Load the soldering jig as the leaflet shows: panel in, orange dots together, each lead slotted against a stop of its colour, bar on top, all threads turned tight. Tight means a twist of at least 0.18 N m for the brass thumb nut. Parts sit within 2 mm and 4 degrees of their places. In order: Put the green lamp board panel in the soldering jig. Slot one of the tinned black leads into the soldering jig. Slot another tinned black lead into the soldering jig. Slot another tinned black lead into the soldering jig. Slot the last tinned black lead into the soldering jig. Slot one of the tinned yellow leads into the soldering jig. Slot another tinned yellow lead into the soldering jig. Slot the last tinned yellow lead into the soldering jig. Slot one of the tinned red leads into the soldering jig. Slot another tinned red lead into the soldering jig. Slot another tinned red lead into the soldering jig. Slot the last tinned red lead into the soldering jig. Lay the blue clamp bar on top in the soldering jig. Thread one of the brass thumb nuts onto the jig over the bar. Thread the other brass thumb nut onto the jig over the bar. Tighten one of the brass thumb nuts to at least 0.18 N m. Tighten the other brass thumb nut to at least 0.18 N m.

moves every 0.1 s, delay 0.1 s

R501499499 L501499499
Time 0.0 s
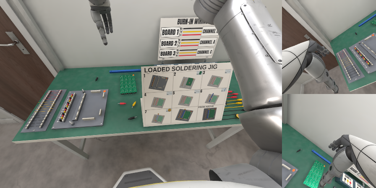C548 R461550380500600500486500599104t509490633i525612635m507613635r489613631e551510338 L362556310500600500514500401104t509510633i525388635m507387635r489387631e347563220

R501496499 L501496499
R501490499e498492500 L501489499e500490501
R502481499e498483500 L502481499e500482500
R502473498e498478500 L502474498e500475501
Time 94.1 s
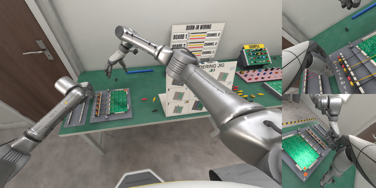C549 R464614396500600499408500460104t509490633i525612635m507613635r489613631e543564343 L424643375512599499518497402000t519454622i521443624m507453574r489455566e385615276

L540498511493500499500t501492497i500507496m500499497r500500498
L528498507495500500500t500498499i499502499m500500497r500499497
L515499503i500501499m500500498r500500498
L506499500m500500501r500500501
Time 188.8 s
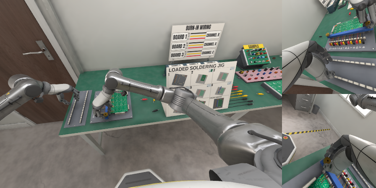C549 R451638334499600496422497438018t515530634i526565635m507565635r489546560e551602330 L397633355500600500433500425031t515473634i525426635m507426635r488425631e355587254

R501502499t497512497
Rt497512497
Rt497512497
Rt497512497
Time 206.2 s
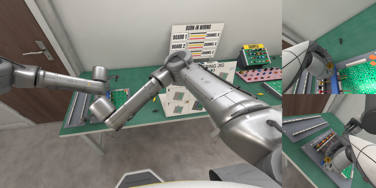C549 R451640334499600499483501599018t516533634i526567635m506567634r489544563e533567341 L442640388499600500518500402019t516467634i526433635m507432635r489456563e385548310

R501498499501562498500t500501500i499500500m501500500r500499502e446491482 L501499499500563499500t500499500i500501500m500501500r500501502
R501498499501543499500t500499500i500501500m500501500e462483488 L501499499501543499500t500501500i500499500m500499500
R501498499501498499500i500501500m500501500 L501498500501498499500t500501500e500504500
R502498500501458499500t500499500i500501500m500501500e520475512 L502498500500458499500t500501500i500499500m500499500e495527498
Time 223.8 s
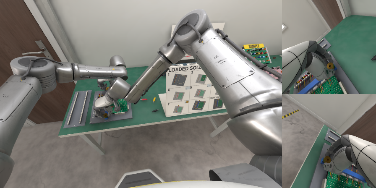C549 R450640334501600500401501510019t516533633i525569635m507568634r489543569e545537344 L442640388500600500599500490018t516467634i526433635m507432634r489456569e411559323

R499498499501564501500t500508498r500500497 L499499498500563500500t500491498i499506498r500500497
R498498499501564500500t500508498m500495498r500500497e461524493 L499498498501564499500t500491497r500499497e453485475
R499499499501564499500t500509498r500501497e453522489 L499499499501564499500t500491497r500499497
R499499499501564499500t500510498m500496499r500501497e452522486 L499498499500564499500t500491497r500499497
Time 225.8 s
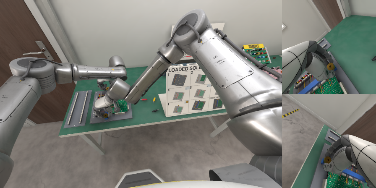C549 R450640334501600501401501488021t515531634i526568635m507569635r489543571e541533343 L441640388501600501599499512022t515471634i526433636m507432635r489457571e415562324

R500498499499532500500t501509497i499496498m500497498r500500497 L501499498500532501500t501488497i499506498m500505498e484491498
R500499498499558500500t501511497i499495499m500496498e531535510 L501498498500557501500t501489497r500500497
R500499498500563500500t501510497i499496499r500500497 L500498498500562501500t501489498r500500497
R499499499501564501500t501509498i499494499m500495499r500500497e495535502 L500498498501564500500t500490498r500500497e452484482
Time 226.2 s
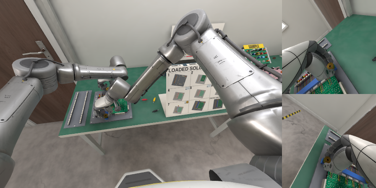C549 R450640334501600500400501508019t516533634i526568635m507568635r489544569e545537344 L442640388500600500600500492018t516468634i526433635m507432635r489456568e412560323

R499498499501564500500t500509498r500500497 L500498498501564499500t500491498r500500497
R499498499501564500500t500509498r500500497e462525494 L499498498500564499500t500490497m499505498r500499497e454486476
R500499499501564500500t501510497i499495498r500501497e455522490 L499499499500563500500t500491497r500499497e459487475
R500499499501564500500t501511497r500501497 L500498499500563500500t500491497r500499497
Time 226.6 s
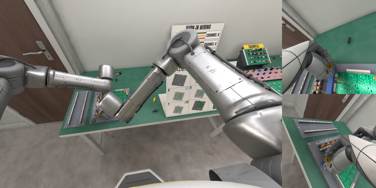C549 R451640334500600499444501583018t516532634i526567635m507567635r489544565e539549344 L442640388500600500556500417018t516467634i526433635m507432635r489456564e393553315

R500499499501564499500t501508498i499497499m500497499e454528483 L500498499500563499500t500493498i499504499m500503499e474484479
R500498499501562499500t500503500i500499500m500499500r500499501 L500499499500562498500t500498500i500502500m500501500r500500501
R501498499501558499500t500499500i500500501m500501500r500499502e463521482 L501499499500558498500t500501500i501500500m501500500e511461506
R501499499501540499500i500501500e474508487 L501498499501540499500i500500499m500499500
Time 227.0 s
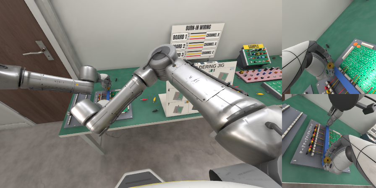C549 R451640334499600499538501593020t515531634i526567635m507568636r489544563e520562337 L442641388499600499463499407019t516467634i526431636m506432635r489455562e384541309

R501499499501518499500i500501500m500501500 L501496500501518499500t500502500i499500499
R501499498t500500499i500502500 Lt500501500i499499500m500499500
Rt500498500i500503500m500503500 Lt500503500i500497500m500497500
Rt499497500i500503500
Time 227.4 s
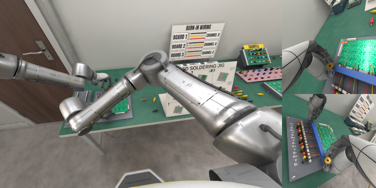C549 R451640334500600500560500580023t515530634i526569636m507569636r489544564e516562335 L442640388500600500440500420023t515469634i526430635m506430635r489455563e387536310

Rt500498500 Lt500501500r500501501
R501499500500492500500i500503500m500502500r500500503 L502500499500491500500i500499500r500501504
R501499500500469500500i500502500r500500505 L502500498500469500500t500500501i500499500m500499500r500501506e482533490
R501499499500449500500r500500505 L500499498500449500500r500500506
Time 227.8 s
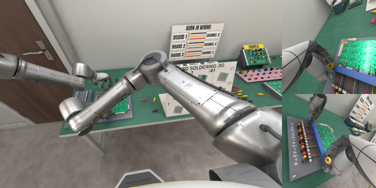C549 R451640334500600500557500582028t515528634i526572636m507572636r489544565e516561335 L442640388500600500444500417027t515471634i526428635m506428635r489456564e386538310

R502499498500440500500r500500504e536474517 L501497500501439500500m501499500r500500504e504534504
R502499499499438501500 L502498501501438501500
R502499500499438501500e545477515 L503499501501438501500r500500501e536516526
R502499499499438501500 L502499499500438501500
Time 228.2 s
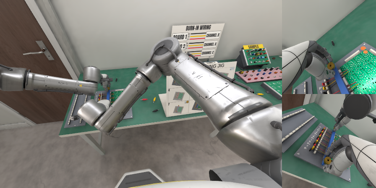C548 R451640334501600500483500599029t515528634i526573636m507573636r489543571e529552341 L442640389501600500518499402028t515471635i526427635m507427635r489457571e385551310

R501498498500437501500e542479509 L501498499500438501500e548514528
R501498499500437501500 L501499498499438502500
R501498499499438501500 L501499498499438502500e554514523
R502498500498447501500t500501501i500496500m500496500 L502500498499447502500t501496500i500501501m500503500
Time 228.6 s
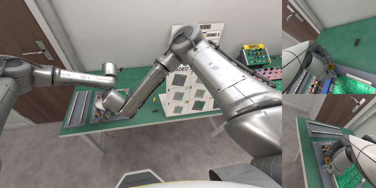C549 R450640334501600501413500550029t515528634i526573636m507573636r489543571e544543345 L441640388502600501587499451028t515472635i526427635m507427635r489456571e401557319

R502498500499469501500t501503501i500494500m500494500 L502498499500470501500t501494500i500503501m500505500
Rt501504501i500494500m500494500 L501499498500489501500t501494500i500505500m500505500e514502504
Rt501505500i500494500m500497500 Lt500500499i500507500m500505500
Rt501506499i499499499m500500499 Lt500500499i500506500m500505500
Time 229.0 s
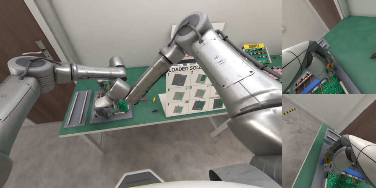C549 R451640334500600501400500503021t515531635i526568636m507568636r489543571e545536344 L442640388500600501600500498021t515469635i526431636m507431635r489456571e413559324

Rt501506498i499496498m499496498 Lt501492498i499502499m500502499
Rt502521493i498489496m499488495r500500498 Lt503475493i498508496m499508496r500500498
Rt504534486i497481494m499481492r500500497 Lt505462485i497515494m499514493r500500497
R499498499t505539482i496478492m499480490r500500497 L499498499t505458480i497520492m499518491r500500497
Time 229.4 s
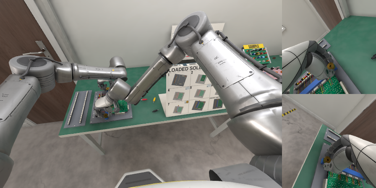C549 R451640334500600500400500503018t516533634i526568635m507568635r489543571e545536344 L442640388500600500600500498019t516468634i526432635m507433635r489456571e413559324

R497498499t504538482m499481491r500500497 L496498499t505460481r500500497
R496498499500504500500t504538482r500500497 L495498500500505500500t505460481r500500497
R496499499500516500500t504539482i497480492r500500497 L495498501500516500500t505460481r500500497
R497499500500526500500t504540481m500484492r500501497e503513502 L496498501500525500500t505460481r500499497
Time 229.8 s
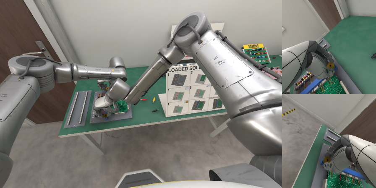C549 R450640334500600500400500505016t516533634i525566635m506565635r489544566e544537344 L441640388500600500600500495016t516466634i527434635m507434635r489456566e412559324

R497498500500530500500t504540481i497481492r500501497 L496498501500530500500t505459481r500499497
R497498500501531500500t504540481r500501497 L497498502501531500500t505459480r500499497
R498499500501531500500t504540481 L497498502501531500500t505459480e478492491
R498499500501531500500t504541481r500501498 L497498502501531500500t505459480i496517493r500499498
